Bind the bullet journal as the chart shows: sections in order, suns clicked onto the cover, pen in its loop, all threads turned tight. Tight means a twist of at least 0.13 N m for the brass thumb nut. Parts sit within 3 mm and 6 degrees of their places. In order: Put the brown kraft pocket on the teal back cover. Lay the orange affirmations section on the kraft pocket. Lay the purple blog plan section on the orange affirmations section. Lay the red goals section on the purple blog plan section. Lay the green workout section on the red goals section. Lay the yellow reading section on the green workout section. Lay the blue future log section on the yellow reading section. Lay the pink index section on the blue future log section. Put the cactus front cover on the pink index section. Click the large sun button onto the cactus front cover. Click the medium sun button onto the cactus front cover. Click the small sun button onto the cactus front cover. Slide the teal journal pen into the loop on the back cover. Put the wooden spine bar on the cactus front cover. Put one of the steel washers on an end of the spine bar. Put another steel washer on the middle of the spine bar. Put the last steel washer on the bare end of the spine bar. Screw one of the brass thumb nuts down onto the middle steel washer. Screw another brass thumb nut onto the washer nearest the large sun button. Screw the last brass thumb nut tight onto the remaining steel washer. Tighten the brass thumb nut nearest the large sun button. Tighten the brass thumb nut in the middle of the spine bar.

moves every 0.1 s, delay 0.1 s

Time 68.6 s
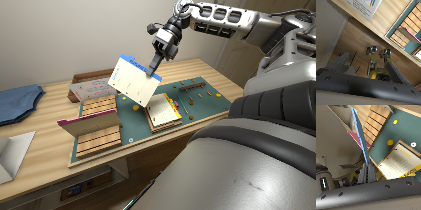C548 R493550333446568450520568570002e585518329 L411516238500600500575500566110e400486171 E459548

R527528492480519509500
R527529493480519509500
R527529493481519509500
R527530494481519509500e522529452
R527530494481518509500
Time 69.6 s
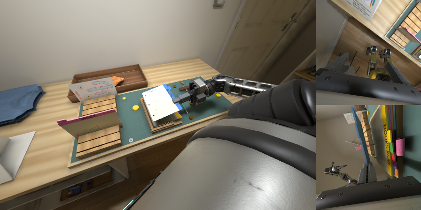C548 R516577327408521466519598507002e609546290 L411516238500600500575500566110e400486171 E459548

R500501500
hold
hold
R500503500499500501500
R500506500
R500507500
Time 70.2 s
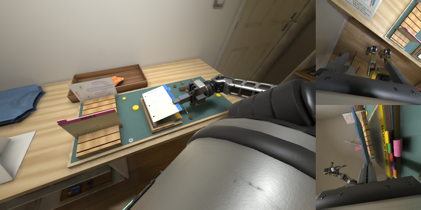C548 R516579327408521466519598507002e609546291 L411516238500600500575500566110e400486171 E459548

R500508500
R500510500
R500511500
R500508500
hold
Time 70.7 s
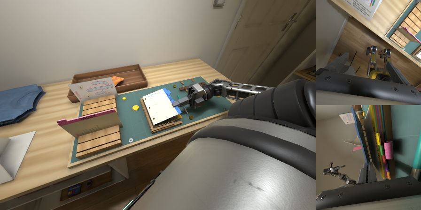C548 R516584327408520466519598507002e608547292 L411516238500600500575500566110e400486171 E459548

hold
hold
R500500500500500500512
hold
hold
hold
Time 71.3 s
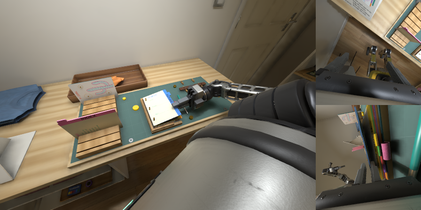C548 R517584327408520466519598507014e608547292 L411516238500600500575500566110e400486171 E459548

R507500503e501502496
R519500507e501503494
R526494509e503500491
R526485509
R513477505503497499500
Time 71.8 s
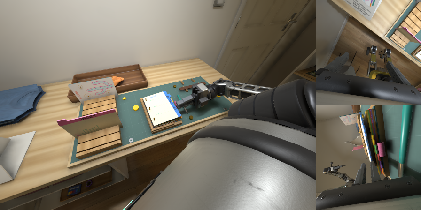C548 R523583329408520466519598507014e609547290 L411516238500600500575500566110e400486171 E459548

R493470497508492496500
R476469490513487494504
R466476486517484492500e494489525
R462482485519482491500e489488534
R462483485519481492500
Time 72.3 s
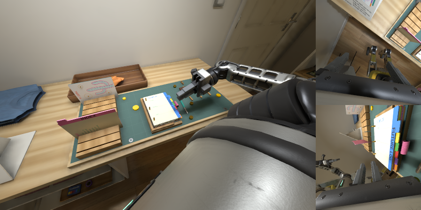C548 R518570327417535456524593528018e609542295 L411516238500600500575500566110e400486171 E459548

R462484486519482492504
R462485486519482491500
R462487487519482491500
R462489487519482492500
R463491488519482492500
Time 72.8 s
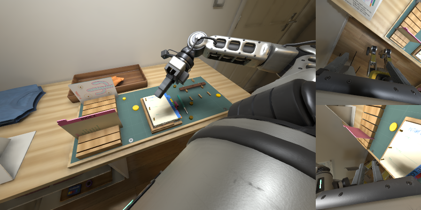C548 R500562320440562449523574563022e596529319 L411516238500600500575500566110e400486171 E459548

R463492488519482492500
R463494489518482491500e441459529
R462496489518482491500e436459522
R462498490519482492500e433461513
R462499490519482492500
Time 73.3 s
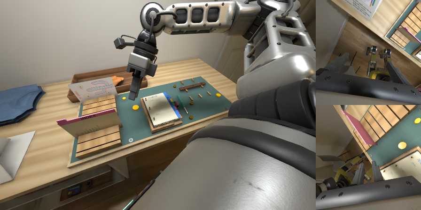C548 R480558314468586459506545589022e566508337 L411516238500600500575500566110e400486171 E459548

R462500491519482492500
R462500491519482492500
R464503491518483492500
R467506492517485493500
R476511494512489495500
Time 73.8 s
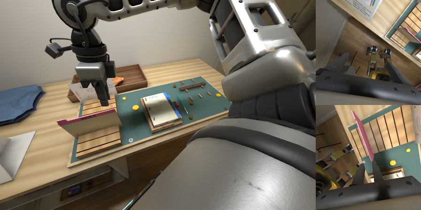C548 R457558308495599489475509596022e529493335 L411516238500600500575500566110e400486171 E459548

R488515498506494498500
R497513500
R500507500
hold
hold
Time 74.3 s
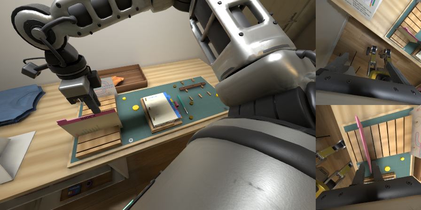C548 R451564307500600500465500594022e517493331 L411516238500600500575500566110e400486171 E459548

hold
R501509500
R500517500e496503500
R500521500
R500519500
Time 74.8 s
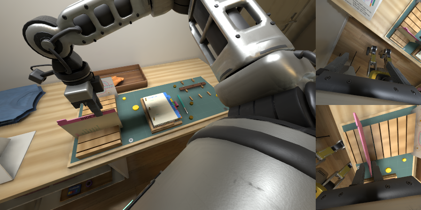C548 R451568307500600500465500594022e516494331 L411516238500600500575500566110e400486171 E459548

R500512500
R500504500
hold
R500500500500500500478
hold
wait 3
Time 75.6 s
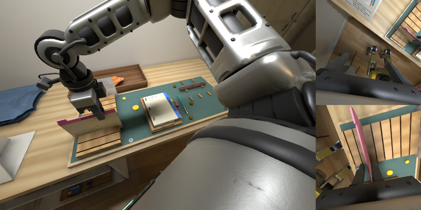C548 R451573307500600500465500594022e515496332 L411516238500600500575500566110e400486171 E459548

hold
hold
hold
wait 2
R503481501
R508462503
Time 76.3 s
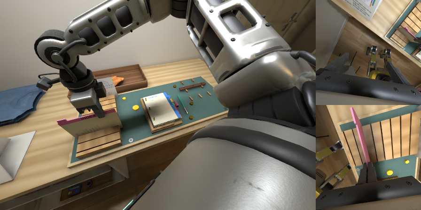C548 R451573307500600500465500594002e515496332 L411516238500600500575500566110e400486171 E459548

R519449507
R530445511
R535443512e543481497
R536445512499501500500
R536456511495505501500
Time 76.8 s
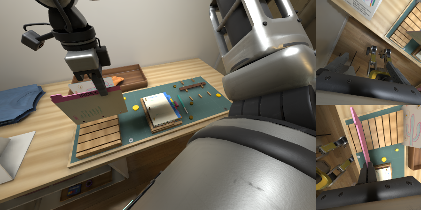C548 R462547311499600500465500594002e532487331 L411516238500600500575500566110e400486171 E459548

R535472510490510504500
R532492508485515507500
R528506505481517508500
R525513504479519508500
R524513504480519509500
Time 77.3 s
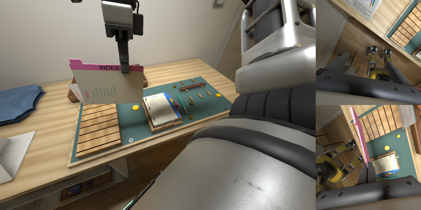C548 R480536316488597480484518597002e557493334 L411516238500600500575500566110e400486171 E459548

R524514504480519509500
R523516504480519509500
R522518505480519509500
R522519506480519509500
R522522506480519509500
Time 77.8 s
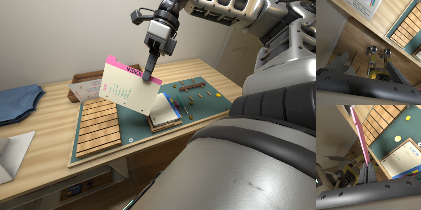C548 R492544318460580455511552584002e583516329 L411516238500600500575500566110e400486171 E459548

R522524507481518509500
R522526507481518509500e531537462
R521528507481519509500e527535459
R521529508480519509500e522532458
R522530509480519508500
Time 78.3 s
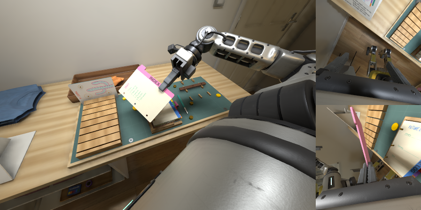C548 R504557321431553450524582552002e602537310 L411516238500600500575500566110e400486171 E459548

R522529509481519509500
R521530509481518508500
R517528507485514507500
R512524505490510505500e502512483
R506517503495505502500e500509491
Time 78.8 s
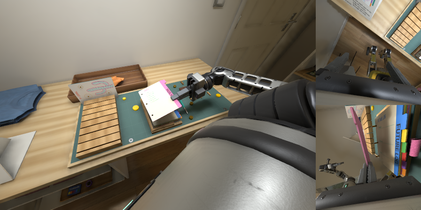C548 R515573326410524463521597513002e609548291 L411516238500600500575500566110e400486171 E459548

R502510502
hold
R500501500500500500500
hold
hold
R499502500500501501500
